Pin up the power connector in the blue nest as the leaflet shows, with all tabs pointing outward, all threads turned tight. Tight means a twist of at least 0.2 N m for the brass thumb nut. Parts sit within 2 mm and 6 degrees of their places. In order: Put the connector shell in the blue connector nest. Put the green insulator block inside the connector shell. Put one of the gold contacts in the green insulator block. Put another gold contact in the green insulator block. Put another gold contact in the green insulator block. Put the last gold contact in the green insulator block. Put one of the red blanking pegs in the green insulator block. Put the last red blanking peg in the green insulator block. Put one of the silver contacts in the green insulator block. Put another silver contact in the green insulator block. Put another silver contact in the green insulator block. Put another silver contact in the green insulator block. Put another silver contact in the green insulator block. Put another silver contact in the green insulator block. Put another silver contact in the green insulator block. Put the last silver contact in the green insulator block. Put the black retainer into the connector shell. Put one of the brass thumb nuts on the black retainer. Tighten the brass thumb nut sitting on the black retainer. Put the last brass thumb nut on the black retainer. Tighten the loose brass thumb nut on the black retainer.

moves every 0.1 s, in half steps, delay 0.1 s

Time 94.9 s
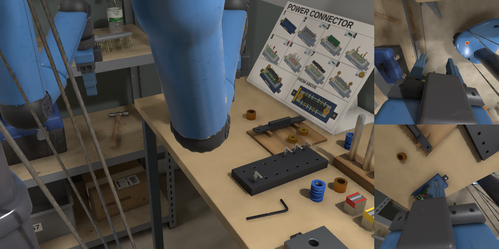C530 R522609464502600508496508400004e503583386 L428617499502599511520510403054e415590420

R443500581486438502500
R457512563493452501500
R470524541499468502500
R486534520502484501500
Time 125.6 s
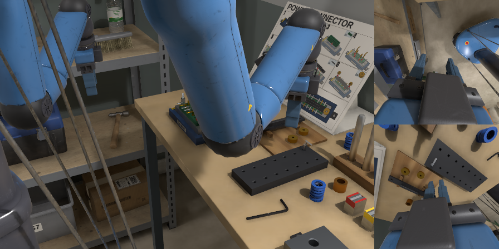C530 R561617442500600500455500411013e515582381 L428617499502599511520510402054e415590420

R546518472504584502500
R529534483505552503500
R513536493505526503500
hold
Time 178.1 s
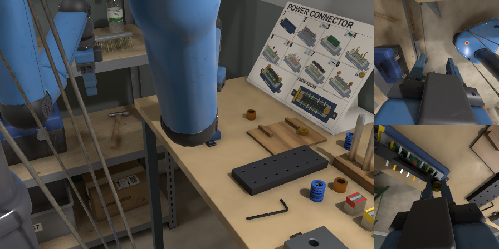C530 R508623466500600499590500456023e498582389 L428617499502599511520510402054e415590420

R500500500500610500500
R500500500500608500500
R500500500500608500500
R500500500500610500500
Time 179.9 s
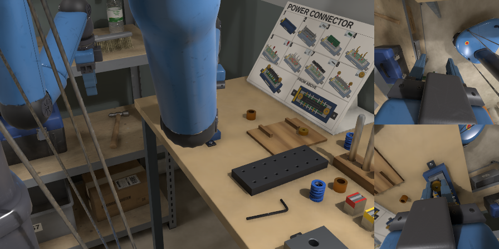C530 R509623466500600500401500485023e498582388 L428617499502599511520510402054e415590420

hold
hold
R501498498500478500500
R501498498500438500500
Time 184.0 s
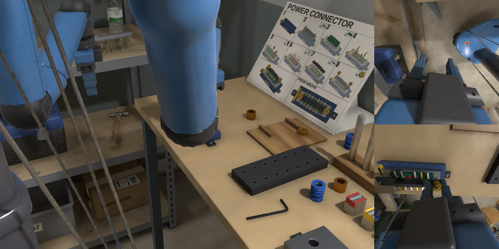C530 R508623466500600500552500415024e498582389 L428617499502599511520510402054e415590420

R500500500500612500500
R500500500500610500500
R500500500500604500500
R500500500502580501500
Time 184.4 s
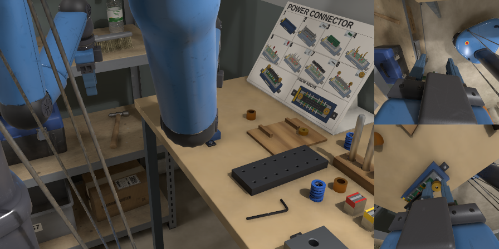C530 R508623466500600500473500404025e498582388 L428617499502599511520510402054e415590420

R500500500502538501500
R500500500500510500500
hold
hold
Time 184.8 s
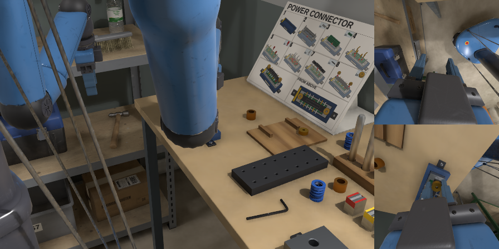C530 R508623466500600500449500414025e498582388 L428617499502599511520510402054e415590420

R500500500500530500500
R500500500500560500500
R500500500500568500500
R500500500500568500500
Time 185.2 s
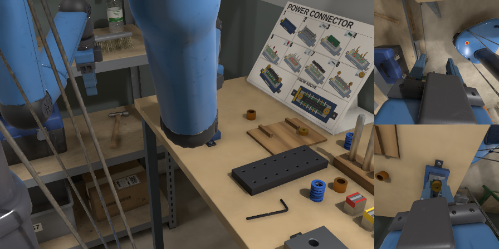C530 R508623466500600500426500432025e498582388 L428617499502599511520510402054e415590420

R500500500500568500500
R501500498500566500500
R501500498500542500500
R500500500
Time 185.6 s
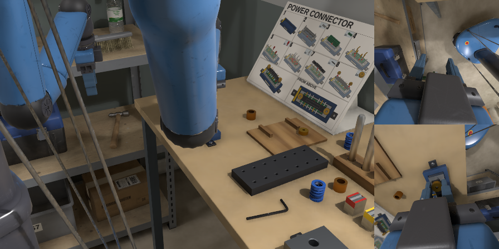C530 R508623466500600500404500474026e498582388 L428617499502599511520510402054e415590420

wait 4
R501500503
hold
hold
R501500503500500500510
R501500503500500500507
hold
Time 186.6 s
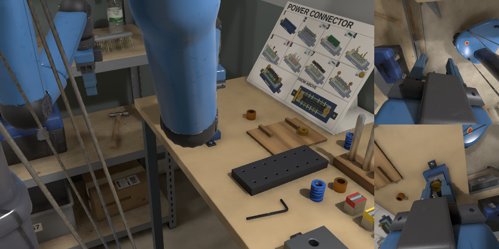C530 R509623466500600500403500476025e498582388 L428617499502599511520510402054e415590420

R500500500
R500496500
R500480500
R503466499500494500506
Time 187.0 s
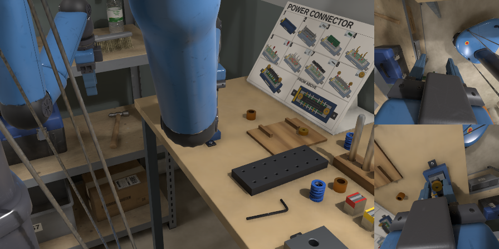C530 R509622466500600500403500476032e498582388 L428617499502599511520510402054e415590420

R523474498500464500500
R548488498500432500500
R563498496500412500500
R569500497500402500500
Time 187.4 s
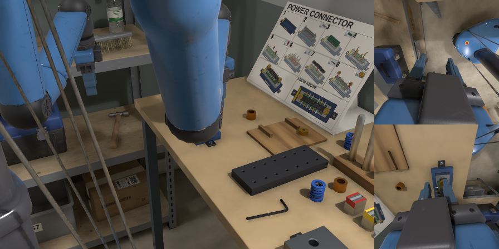C530 R516618466500600500418500443037e500581390 L428617499502599511520510402054e415590420

R571500498500398500500
R571498498501398498500
R569498497501398498500
R567500496500398500500
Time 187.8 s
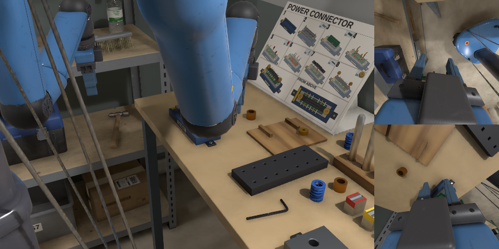C530 R531618465499600501480500402038e506580392 L428617499502599511520510402054e415590420

R569500497500398500500
R569500497501398498500
R571498498501398498500
R569498497499398497500
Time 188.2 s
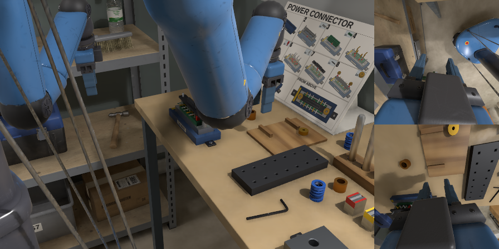C530 R547618465499600500555501417038e513577394 L428617499502599511520510402054e415590420

R569498497501398498500
R569500497501398498500
R569498497501398498500
R568500499501400498500
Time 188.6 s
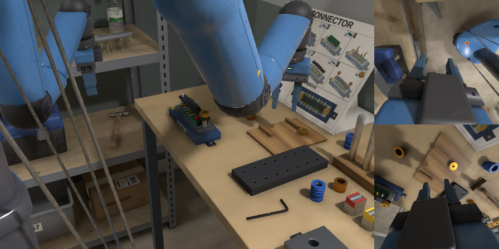C530 R562618465500600500598500480038e520573397 L428617499502599511520510402054e415590420

R562514498500410500500
R551530497500424500500
R530542499501454498500
R509546500501482498500
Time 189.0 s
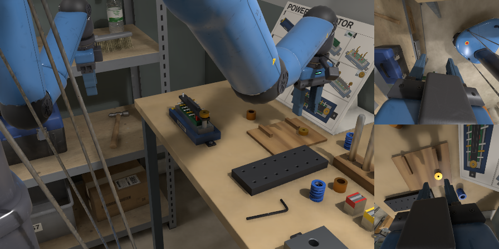C530 R575622464499600500591501541038e528568400 L428617499502599511520510402054e415590420

R500530500
R498508499
hold
hold
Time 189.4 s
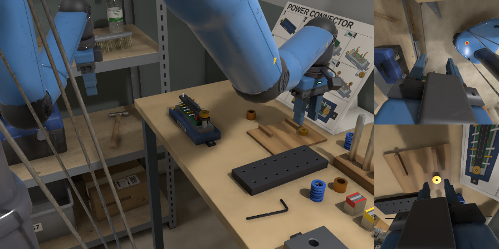C530 R575628464499600500590501544038e528567400 L428617499502599511520510402054e415590420

R500514500
R500528500501500498500
R500530500
R500528500
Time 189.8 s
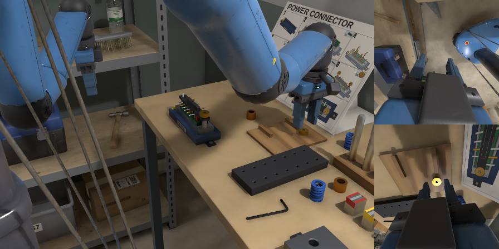C530 R575632464500600500590500544038e528567400 L428617499502599511520510402054e415590420

R500526500
R499522497
R498512499
R500504500
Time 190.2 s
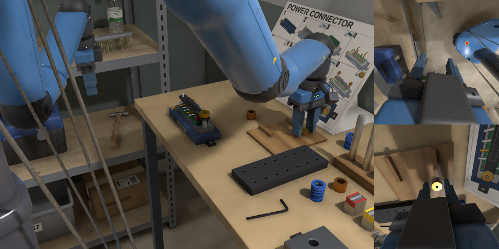C530 R575637464500600500590500544038e528567400 L428617499502599511520510402054e415590420

R500500500
R500500500500500500462
hold
hold
hold
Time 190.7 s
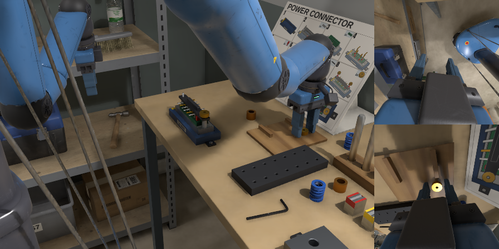C530 R575637464500600500590500544038e529567400 L428617499502599511520510402054e415590420

hold
hold
R500496500
R500482500
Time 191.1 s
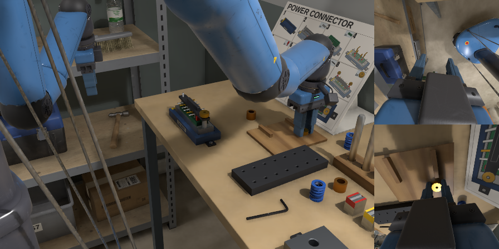C530 R575637464500600500590500544024e529567400 L428617499502599511520510402054e415590420

R500466500
R499460497
R499462497
R500478500
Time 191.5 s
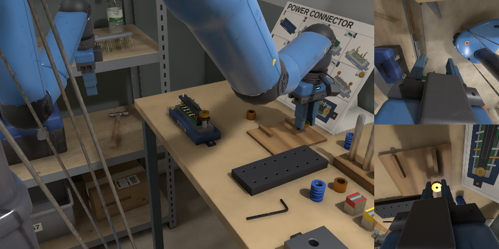C530 R575630464500600500590499544024e528568399 L428617499502599511520510402054e415590420

hold
R500498500
R500498500
R500494500
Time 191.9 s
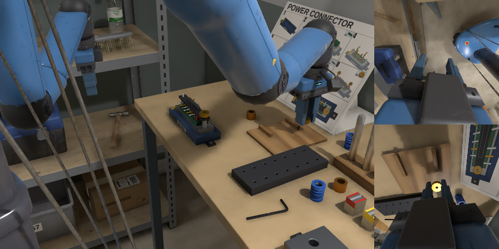C530 R575628464500600500590500544024e528568399 L428617499502599511520510402054e415590420

R500474500
R495450502500496500500
R472438511500476500500
R449440521499456502500
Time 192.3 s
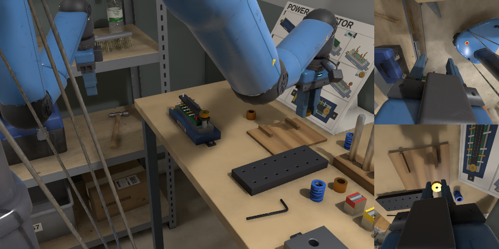C530 R574621465500600500588499548024e528568399 L428617499502599511520510402054e415590420

R426462532499438502500
R411486538500424500500
R406500540498420499500
R408500541500420500500
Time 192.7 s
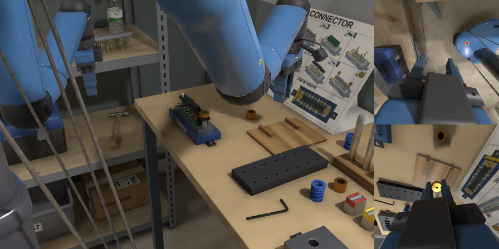C530 R557614472500600500554500584024e521569402 L428617499502599511520510402054e415590420

R409500539502420501500
R409500539500420500500
R408500541500420500500
R408498541500420500500
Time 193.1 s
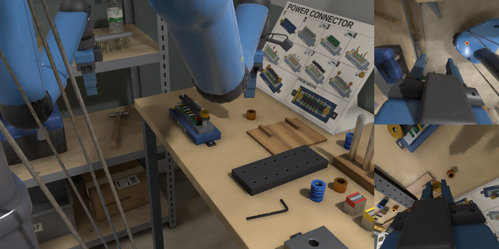C530 R536614480500600500495500600024e512570405 L428617499502599511520510402054e415590420

R406498540502420501500
R406498540502420501500
R409500539500420500500
R409498539500420500500
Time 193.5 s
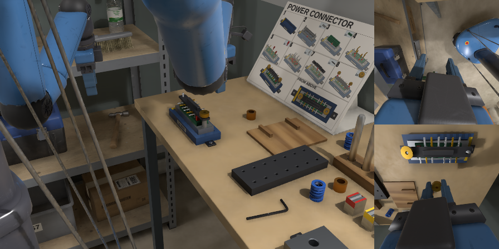C530 R515614489500600500438500578024e504568410 L428617499502599511520510402054e415590420

R411500538499422502500
R419502535502430501500
R443514525502450501500
R467524512500472500500
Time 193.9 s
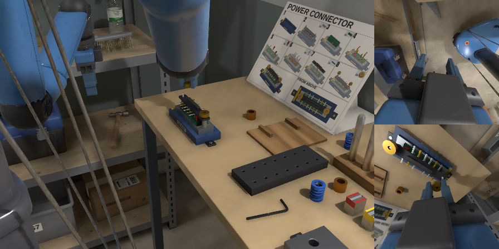C530 R497615497500600500406500533024e495562416 L428617499502599511520510402054e415590420

R487518504502488501500
hold
hold
hold
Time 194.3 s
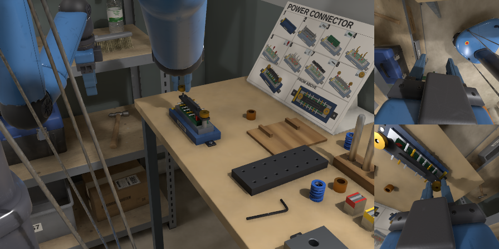C530 R494618498500600501403500525024e493561417 L428617499502599511520510402054e415590420

R502506501498502499500
R504512502
R502516501
R501518498
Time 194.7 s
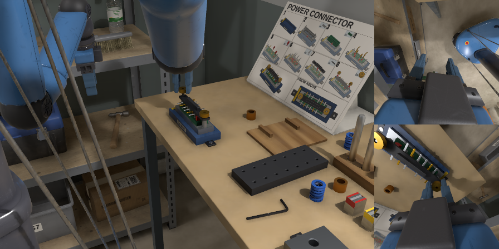C530 R495620498500600500403500526024e494560418 L428617499502599511520510402054e415590420

hold
R501504498500506500500
R501502498500540500500
R501502498500578500500
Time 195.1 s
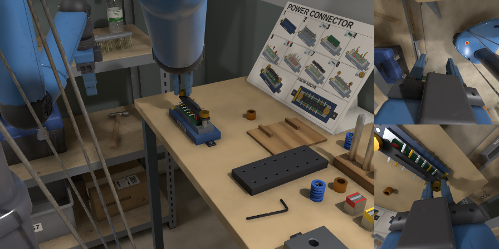C530 R494622498500600500405500532023e494561418 L428617499502599511520510403054e415590420

R501502498497598501500
R501502498497606501500
R501502498500610500500
R501502498500610500500
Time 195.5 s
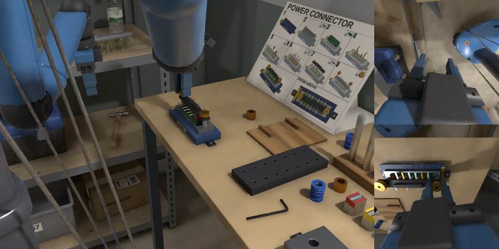C530 R494622498500600500452500588023e494560418 L428617499502599511520510402054e415590420

R501502498499610502500
R501502498499610502500
R501502498500610500500
R501502498500610500500
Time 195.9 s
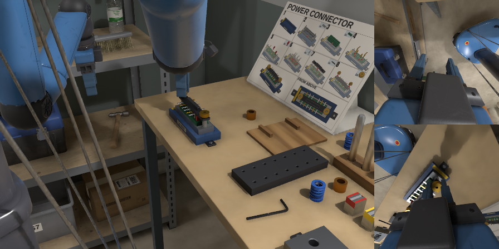C530 R494622498499600500533500594023e494561418 L428617499502599511520510402054e415590420

R501502498499610502500
R501502498499610502500
R501502498499610502500
R501502498499610502500
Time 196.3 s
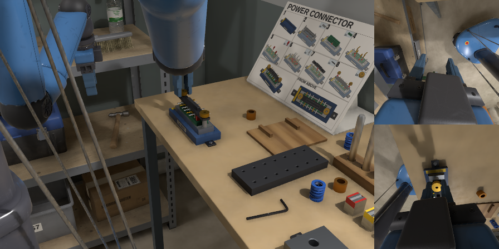C530 R494622498499600501593500538023e494561418 L428617499502599511520510402054e415590420

R501502498497608501500
R501502498497608501500
R501502498499610502500
R501502498499610502500
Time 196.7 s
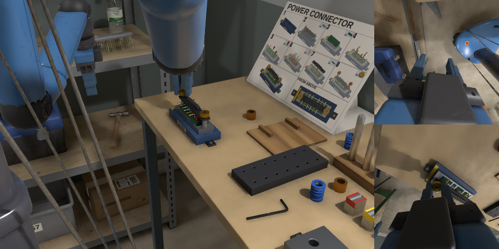C530 R495622498500600501590500457023e494561418 L428617499502599511520510402054e415590420

R501502498499610502500
R501502498500608500500
R501502498500608500500
R501502498499610502500
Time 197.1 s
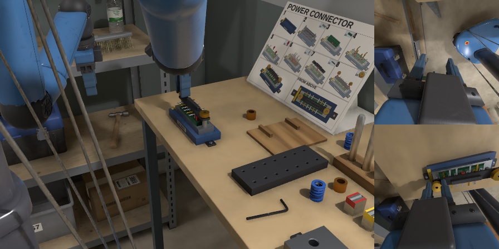C530 R495622498501600500529500404023e494561418 L428617499502599511520510402054e415590420

R501502498499610502500
R501502498500610500500
R501502498500610500500
R501500498500608500500
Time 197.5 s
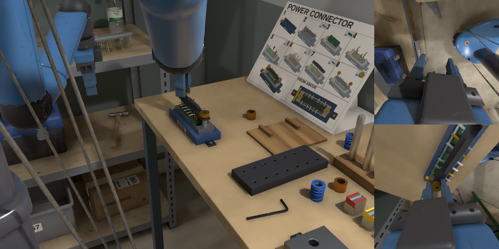C530 R495622498501600500448500415023e494561418 L428617499502599511520510402054e415590420

R501500498500602500500
R501500498500592500500
R501500498500556500500
hold
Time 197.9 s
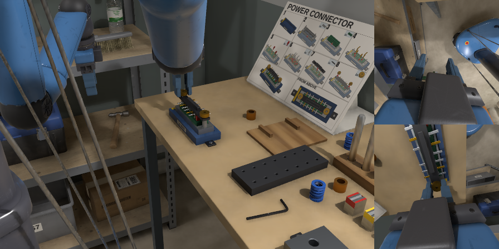C530 R495622498501600500405500470023e494561418 L428617499502599510520510402054e415590420

R501500498500504500500
hold
hold
R501500498500498500510
R501500498500498500508
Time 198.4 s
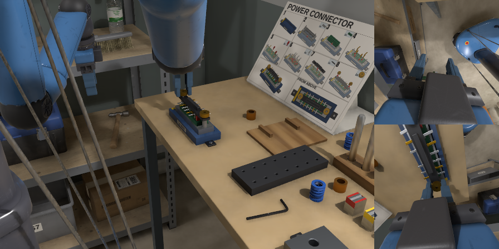C530 R495622498501600500403500474023e494561418 L428617499502599511520510402054e415590420

hold
R500500500
R499500502500492500500
R499500502500458500500
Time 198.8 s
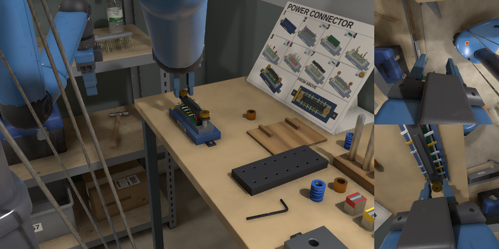C530 R495622498501600500404500473031e494561418 L428617499502599511520510402054e415590420

R500498500500422500500
R500498500500402500500
R500498500502394501500
R500498500502392501500
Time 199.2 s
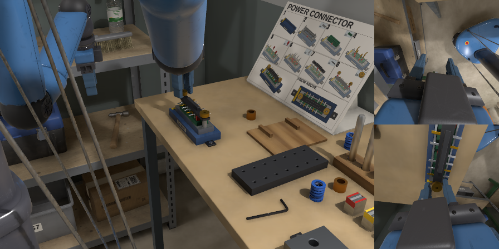C530 R495622498501600500436500423031e494561418 L428617499502599511520510402054e415590420

R500500500500392500500
R500500500500390500500
R500500500500390500500
R501500498501392498500
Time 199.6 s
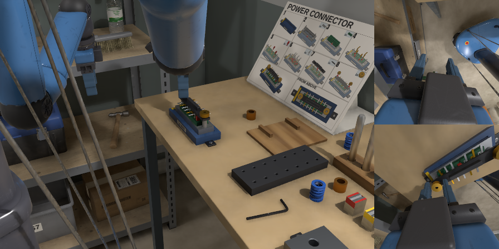C530 R495622498500600500515501401031e494561418 L428617499502599511520510402054e415590420

R498498499501392498500
R498498499500390500500
R500500500500390500500
R500500500500392500500
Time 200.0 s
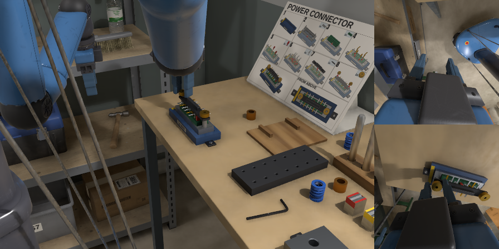C530 R495622498500600501583501445031e494561417 L428617499502599511520510402054e415590420

R500500500500392500500
R500498500500390500500
R501498498501390498500
R501500498501390498500
